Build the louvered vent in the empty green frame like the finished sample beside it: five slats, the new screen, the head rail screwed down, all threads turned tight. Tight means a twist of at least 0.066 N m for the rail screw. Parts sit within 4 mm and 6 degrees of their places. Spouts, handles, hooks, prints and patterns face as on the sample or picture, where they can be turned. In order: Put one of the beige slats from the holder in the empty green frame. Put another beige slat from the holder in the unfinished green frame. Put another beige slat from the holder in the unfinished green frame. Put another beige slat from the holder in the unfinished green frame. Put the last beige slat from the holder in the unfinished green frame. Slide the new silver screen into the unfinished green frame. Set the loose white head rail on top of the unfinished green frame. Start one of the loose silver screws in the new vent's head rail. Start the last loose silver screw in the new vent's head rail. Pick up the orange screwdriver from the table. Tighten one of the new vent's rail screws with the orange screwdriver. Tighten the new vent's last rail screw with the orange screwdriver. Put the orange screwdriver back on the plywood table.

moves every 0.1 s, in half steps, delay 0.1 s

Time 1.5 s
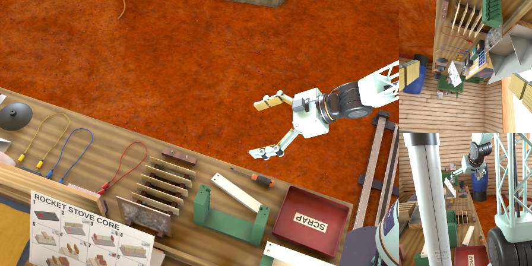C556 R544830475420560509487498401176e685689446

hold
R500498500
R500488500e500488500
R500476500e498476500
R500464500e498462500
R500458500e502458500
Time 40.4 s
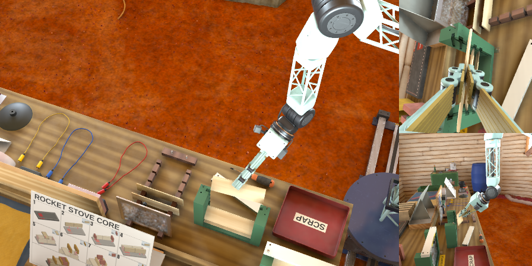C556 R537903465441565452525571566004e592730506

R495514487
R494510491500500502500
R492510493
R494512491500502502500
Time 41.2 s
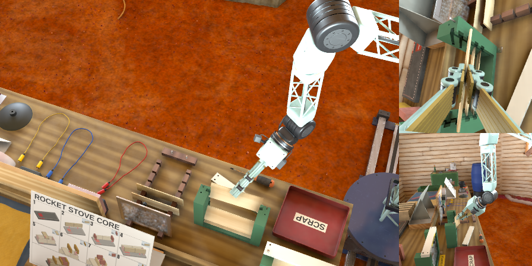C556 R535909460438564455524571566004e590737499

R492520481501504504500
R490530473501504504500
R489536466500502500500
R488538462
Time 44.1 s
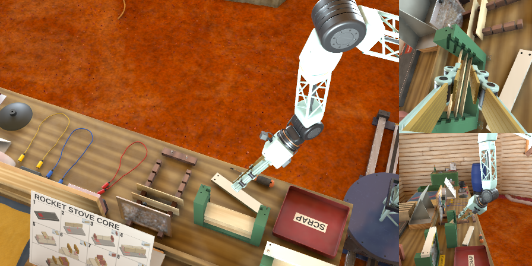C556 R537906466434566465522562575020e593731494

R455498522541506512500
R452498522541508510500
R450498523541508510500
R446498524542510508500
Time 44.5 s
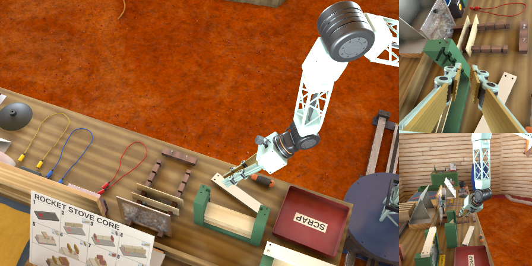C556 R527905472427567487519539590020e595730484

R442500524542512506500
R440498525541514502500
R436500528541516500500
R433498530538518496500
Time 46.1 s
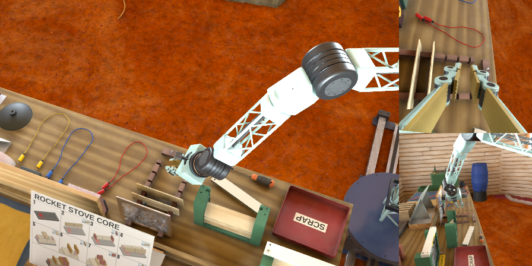C556 R474910486457580541546481587020e588755474

R448534456472488492500
R450544455472486494500
R457562462475488497500
R468566474482490500500
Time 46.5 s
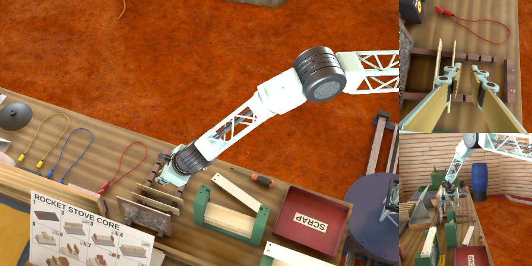C556 R464917477463590524540492591020e584766479

R485544487
R495516497495496503500
hold
R500502502
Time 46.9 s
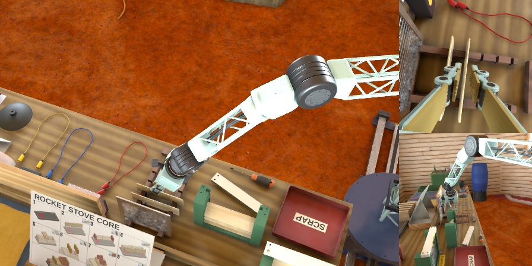C556 R460927474463592516536499593020e581775481

hold
hold
R498522500
R498544500
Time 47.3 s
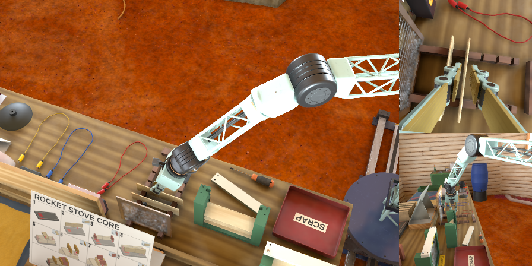C556 R460927474462591515535500593020e581775481

R500558502
R500548502498500502500
R500528500
hold
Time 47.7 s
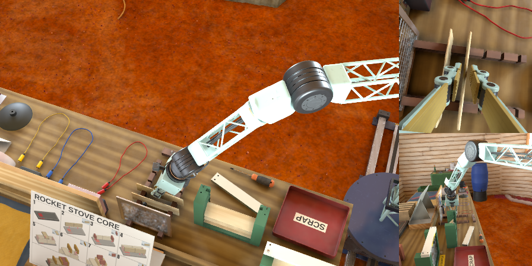C556 R460936474463592514536500593020e580783481

hold
hold
R500500500500500500480
hold
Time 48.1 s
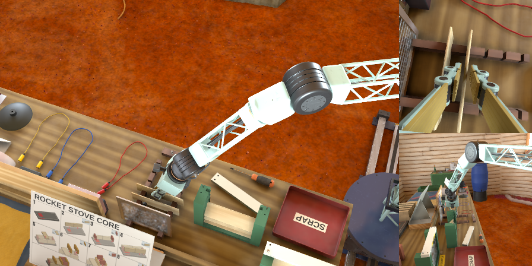C556 R460938474462591514536500593020e580784482

hold
hold
hold
hold
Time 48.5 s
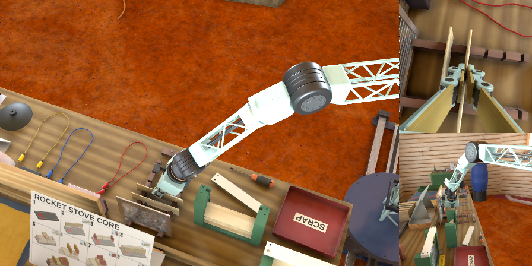C556 R460938474462591514536500593005e580784482

hold
hold
R500454500
R500410502
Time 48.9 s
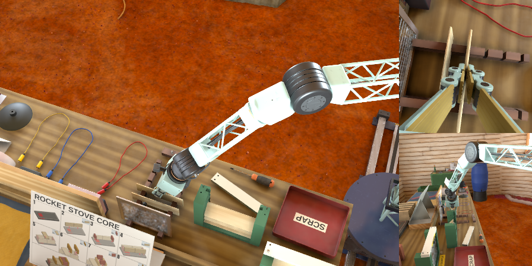C556 R460938474462591514536500593004e580784481

R509386512502502500500
R518406527506504501500
R525438542515506503500
R531458551522510508500
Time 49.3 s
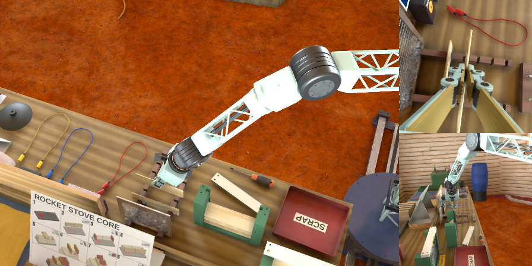C556 R461919477460590516536500593004e583766483

R532474555524512509500
R534478556525510511500
R537474558525508513500
R538478553522506516500
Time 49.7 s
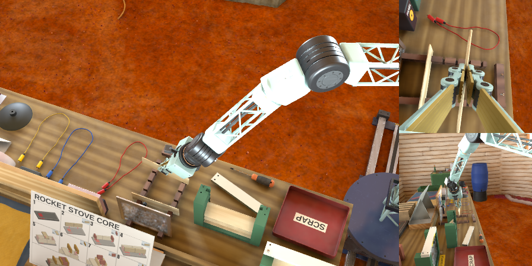C556 R468912488455584530542490590004e586756481

R538480547520504516500
R542478536515500515500
R547480521510496516500
R551480510505494515500
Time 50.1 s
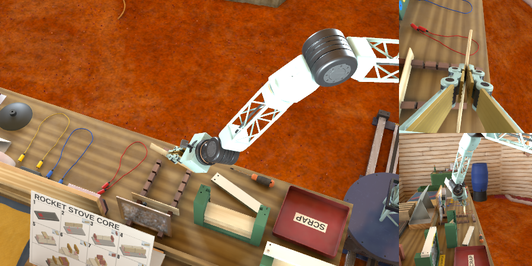C556 R476907498446574540544485588004e588748480

R556480496499490515500
R556482486494488511500
R561484479488486511500
R564484474482486510500
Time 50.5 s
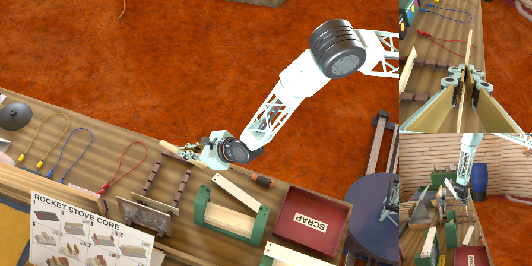C556 R487903498434567535539490592004e592740480

R566484472477484507500
R565484470472484504500
R565484470465486501500
R563484471461486500500
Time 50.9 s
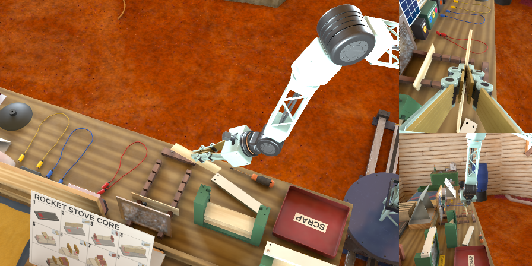C556 R501899492427566518529507595004e596730484

R560484473460486496500
R558486474460488494500
R556486474459490490500
R554486475459490488500
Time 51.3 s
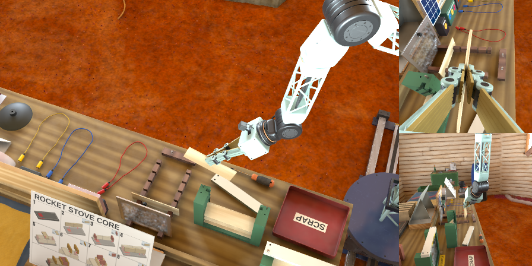C556 R514895486427568495522531592004e598722494

R552486477461488488500
R551486479460488486500
R548486478460490484500
R548488478461490481500
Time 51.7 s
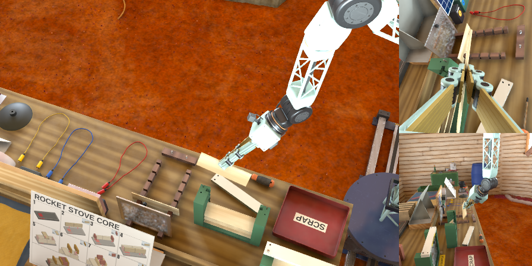C556 R525892480433569473521553582004e600717505

R545492472465490481500
R533512454472490485500
R522528440480492492500
R509528453
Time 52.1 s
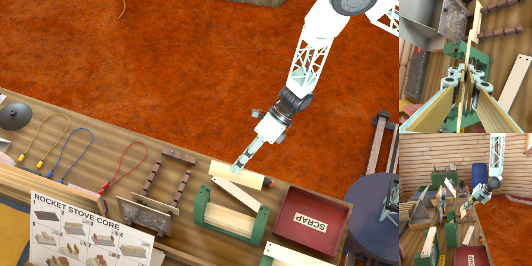C556 R535891473443568453525568569004e600717513

R501516477
hold
hold
R496508493
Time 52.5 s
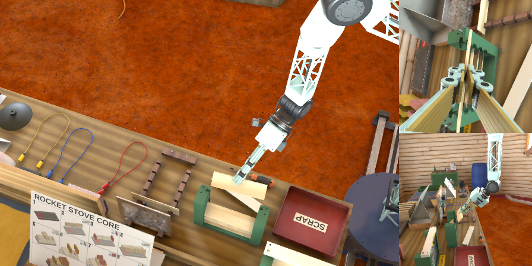C556 R537895467445566450525571566004e597722510

R495514485
R492518483500500500500
R493514487
R492510493
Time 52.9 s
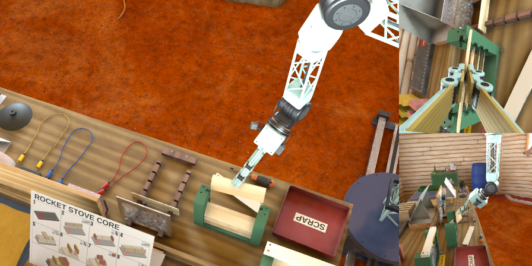C556 R535898464445566449524571566004e596724508

R491508494500502500500
R492510491500504502500
R495512487503504504500
R492518481
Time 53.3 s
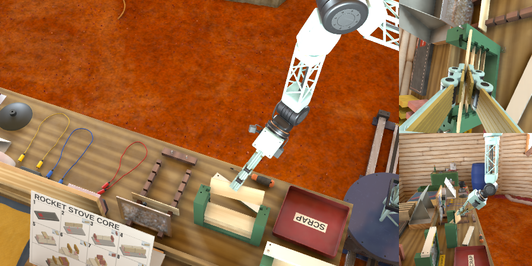C556 R534900462444566450525571566004e594726506

R490522480500500498500
R492520481500502502500
R492520481502508508500
R490528471
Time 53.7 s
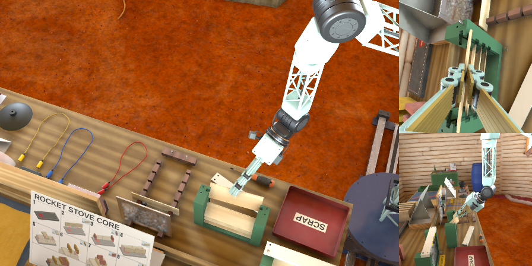C556 R534903459442565451525571566004e593731501

R487536466
R486538464
R486538464
R490532471
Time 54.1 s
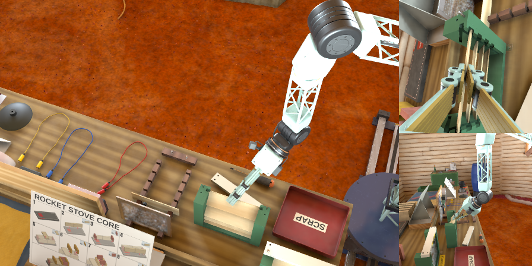C556 R531910452440565453525571566004e590738493

R494518483500500500500
R499506494
hold
R502502500
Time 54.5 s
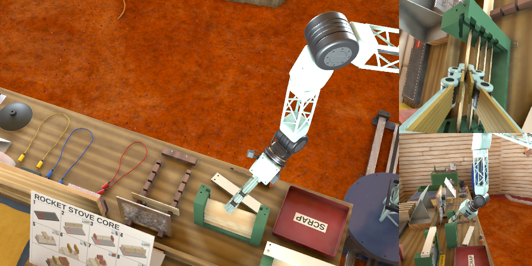C556 R530915448439564453525571566004e589743489

hold
R500500500500498500510
R500500500500498500506
hold
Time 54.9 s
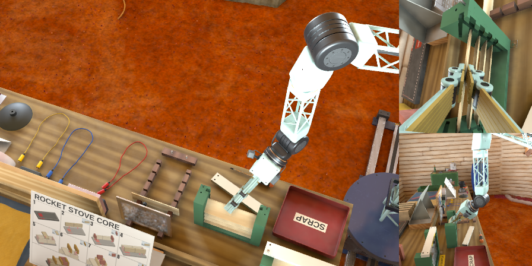C556 R530915448439564453525571566006e589743489

hold
hold
hold
R522470528500500500508
R542440557
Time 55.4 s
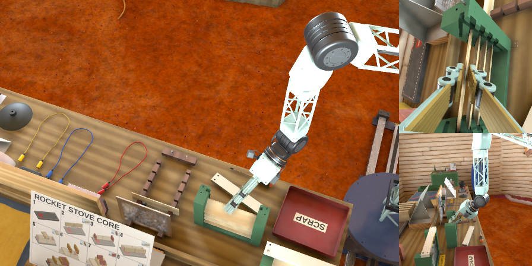C556 R530915448440564453524571566012e589743489

R546422576502500500500
R534432575506500499500
R510454557517502503500
R490474541529504510500
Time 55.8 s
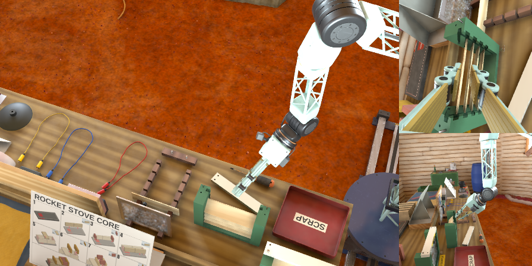C556 R538902461439565455525570567020e594729500

R471490526535504513500
R463496526540506514500
R454498526540506514500
R447502521540506514500
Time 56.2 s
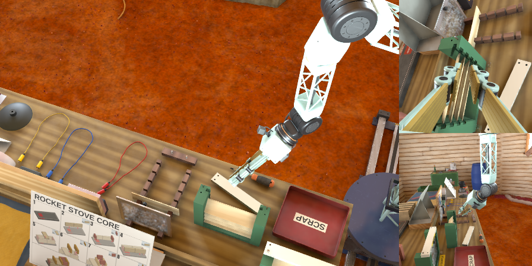C556 R534898468434568468521558579020e597723495

R442504524541508512500
R442502524541510512500
R442504524543512509500
R436504528542514508500
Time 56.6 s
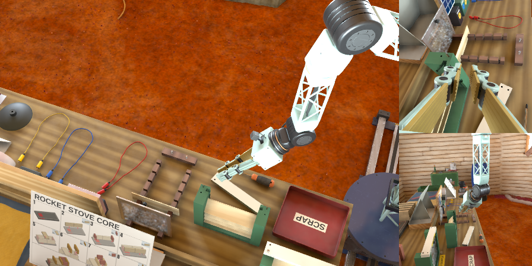C556 R522899474426567490519534592020e598725485

R434502528542516504500
R430502529541518502500
R426504530538520498500
R425504532534522495500
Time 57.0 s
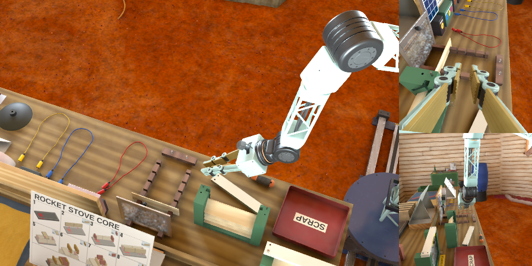C556 R508900480425564515526508596020e598731475

R425506530527522492500
R424508526522522489500
R426508519516522489500
R428512509507518486500
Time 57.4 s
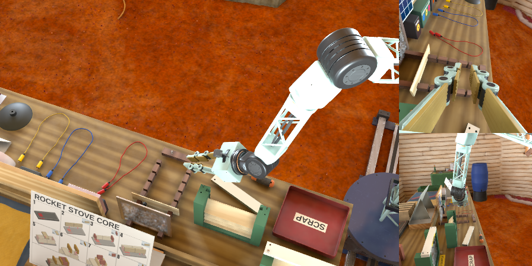C556 R492901486433563538539487591020e595740470

R432518498501514484500
R436520487494510483500
R441526473489506484500
R445528462485502485500
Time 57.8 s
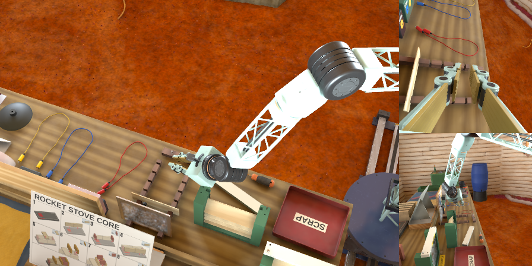C556 R478904487447570547548479585020e591751469

R448532456480498484500
R448534447476494484500
R447536444473488487500
R449540439469486490500
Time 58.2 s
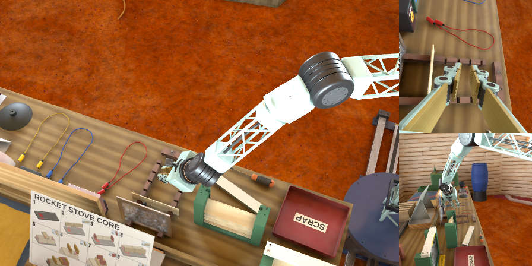C556 R467911477458582538546483587020e587763471

R452550445470486494500
R458568456474486495500
R474564471484490499500
R487538486490494502500
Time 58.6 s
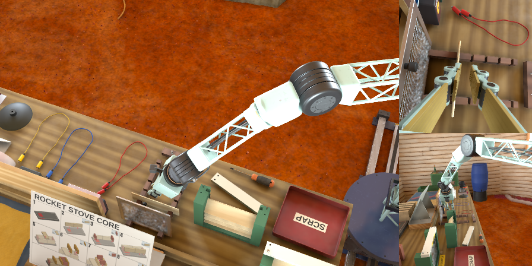C556 R458922466463591520538495592020e582777474

R497510495
hold
R500504502
hold
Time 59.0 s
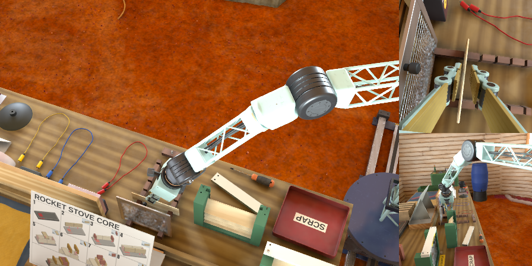C556 R456927464462591516536499593020e581781475

hold
hold
R500520498
R500542498
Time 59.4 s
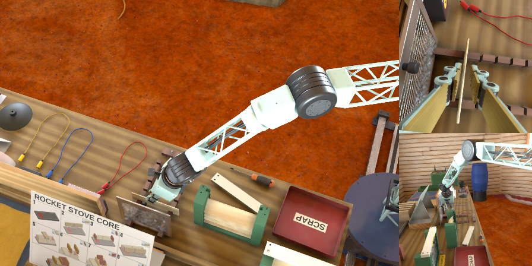C556 R456927464462591515536500593020e581781476

R500558498
R500550498498498502500
R502530498
hold
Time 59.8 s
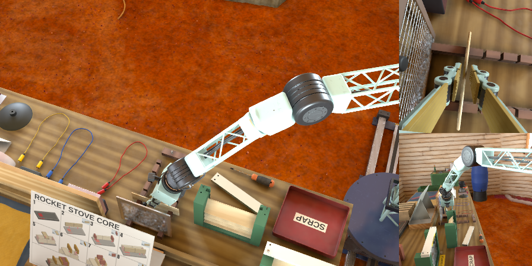C556 R456937464462591515536500593020e581790475

hold
hold
R500502500500500500480
R500500500
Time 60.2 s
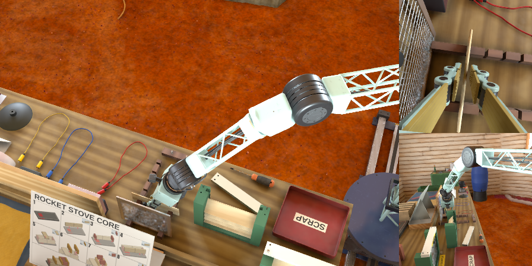C556 R456938464461591514535500594020e580790475

hold
hold
hold
hold
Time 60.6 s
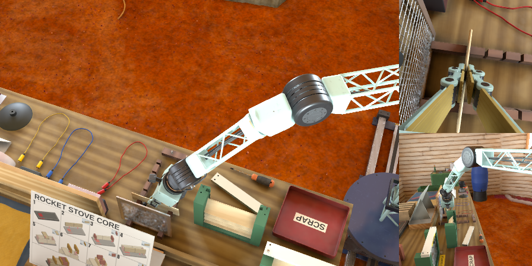C556 R456938464461591514535500594005e580790475

hold
hold
R500454500
R501408504
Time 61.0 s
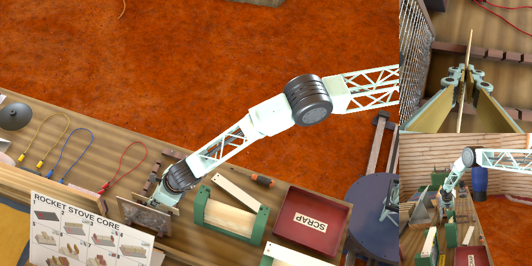C556 R456938464461591514535500594004e580790475

R509384512502502502500
R516406527506506501500
R523440544515510505500
R532456555524512507500
